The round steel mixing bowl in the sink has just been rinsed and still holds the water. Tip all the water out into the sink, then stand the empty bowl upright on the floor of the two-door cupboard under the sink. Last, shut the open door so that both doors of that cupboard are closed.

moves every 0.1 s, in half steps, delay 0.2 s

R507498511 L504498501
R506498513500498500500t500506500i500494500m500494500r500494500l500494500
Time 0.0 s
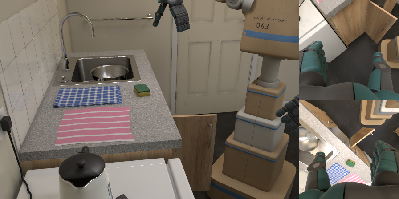C525 R526580665500600499580499440156t500404681i543593684m514593684r486593684l457593684e555520743 L635633499435573519546519587157t500597680i543407683m514407683r486407683l457407683e723604554

R501500515500494500500t500511500i500489500m500489500r500489500l500489500
R494502521502486501500t500511500i500489500m500489500r500489500l500489500 L502496501
R488506528504478501500t500510499i500489500m500489500r500489500l500489500
R480508531506472502500t500509499i500489500m500489500r500489500l500489500e490526498
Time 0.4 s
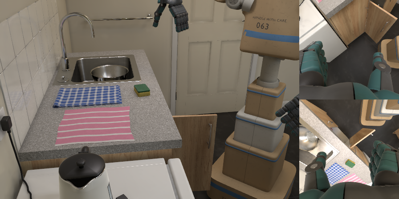C525 R525580666501600500582499443148t500411682i543585684m514585684r486585684l457585684e555521743 L635633499435574519546519587157t500597680i543407683m514407683r486407683l457407683e723604554

R475510533506466502500t500509499i500489499m500489499r500489499l500489499e485538501
R474510537506464500500t500510499i500490499m500490499r500490499l500490499e485540501
R474512537508464501500t500510500i500489500m500489500r500489500l500489500
R472512537508464503500t500511500i500488500m500488500r500488500l500488500
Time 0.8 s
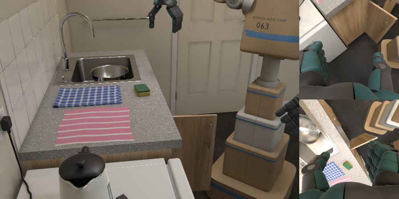C525 R519582669500600503592502460126t500421681i543573684m514573684r486573684l457573684e554524744 L635633499435574519546519587157t500597680i543407683m514407683r486407683l457407683e723604554

R472512535508464503500t500511500i500488500m500488500r500488500l500488500
R472510535508464503500t500511500i500495500m500495500r500495500l500495500
R471510532508464503500t500511500i500495500m500495500r500495500l500495500
R471510534508466501500t500502500i500498500m500498500r500498500l500498500
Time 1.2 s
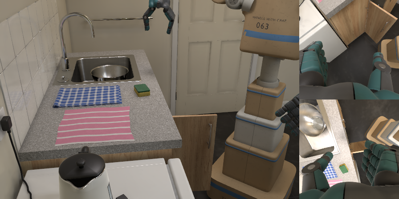C525 R510586676498600508600503491099t500433681i543558683m514558683r486558683l457558683e552529744 L635633499435574519546519587157t500597680i543407683m514407683r486407683l457407683e723604554

R469510531508464501500t500509500i500494500m500494500r500494500l500494500
R470510530508464501500t500504500i500498500m500498500r500498500l500498500
R470510530508464501500t500507500i500497500m500497500r500497500l500497500
R468510529508464501500t500515499i500494500m500494500r500494500l500494500
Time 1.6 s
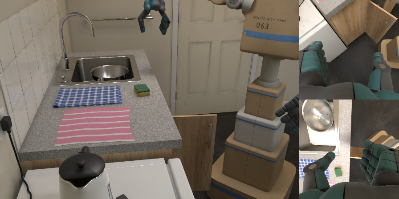C525 R503588682495599513599503515090t500439681i543555684m514555684r486555684l457555684e550535744 L635633499435574519546519587157t500597680i543407683m514407683r486407683l457407683e723604554

R469510527508466503500t500500499i500501500m500501500r500501500l500501500
R470510525508466501500t500497500i500502500m500502500r500502500l500502500
R468510524508464501500
R466510524508464501500
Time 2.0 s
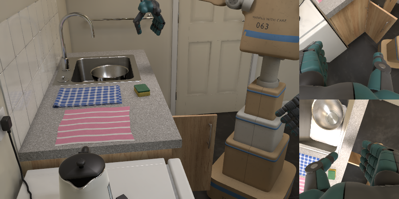C525 R495591687491598516591501542076t500449680i543551684m514551684r486551684l457551684e549540743 L635633499435574519546519587157t500597680i543407683m514407683r486407683l457407683e723604554

R466508524510464502500
R467506522511464500500
R467506520509466499500
R468506518508466501500
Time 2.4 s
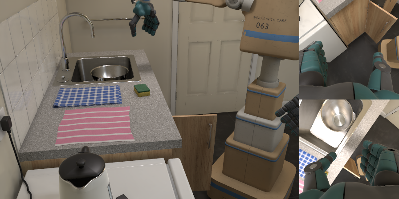C525 R485595692486597520573496568084t500444681i543553684m514553684r486553684l457553684e547546742 L635633499435574519546519587157t500597680i543407683m514407683r486407683l457407683e723604554

R468506518510464502500
R465506519511464500500
R465504515510466497500
R465504513511466498500
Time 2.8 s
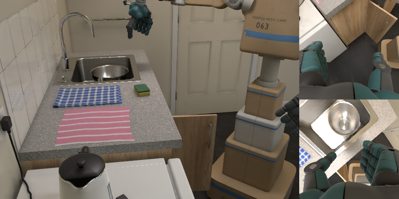C525 R476597696482596523552490585084t500443681i543553684m514553684r486553684l457553684e546551739 L635633499435574519546519587157t500597680i543407683m514407683r486407683l457407683e723604554

R466504511511466498500
R466502511511464498500
R466498511513466498500
R468498507514466497500
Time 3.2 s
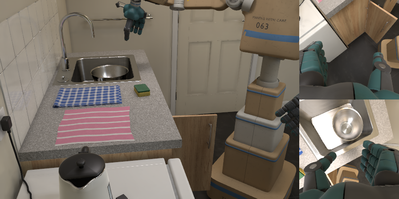C525 R469599699480595525531482593084t500443681i543553684m514553684r486553684l457553684e544557734 L635633499435574519546519587157t500597680i543407683m514407683r486407683l457407683e723604554

R466498505514466497500
R467496503514468497500
R467496503515468495500
R470496502515468495500
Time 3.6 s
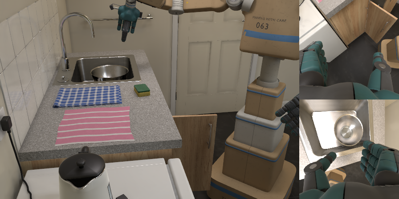C525 R459599701476593529501471596084t500443681i543553684m514553684r486553684l457553684e542562727 L635633499435574519546519587157t500597680i543407683m514407683r486407683l457407683e724604554

R474494501514472497500
R483492500509480499500
R491494501506488500500
R497494501504494501500
